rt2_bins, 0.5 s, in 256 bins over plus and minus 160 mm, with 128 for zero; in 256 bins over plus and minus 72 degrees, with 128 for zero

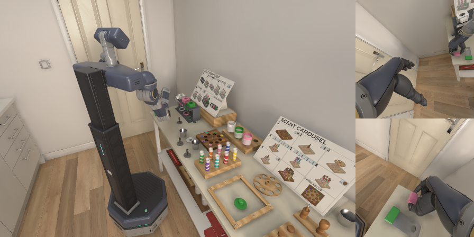R 494 138 36, -18 10 -98, 47 88 0, 16, tips 15 25 124, 15 69 125, 7 43 68, -10 40 60, -21 39 55. L 352 369 325, 0 0 -100, -100 0 0, 96, tips 15 12 123, 21 -106 124, 4 -106 125, -13 -107 122, -28 -104 102. Base. Camera -565 -930 803, 68 53 -51, 60 -80 -4

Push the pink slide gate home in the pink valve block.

0 128 128 134 128 128 128 251 128 128 128 128 128 128 128 128 125 128 128 127 127 129 125 128 128 128 128 128 128 0 128 128 128 128 128 128 128 128 128 128 128 128 128 128 128 128 128 128
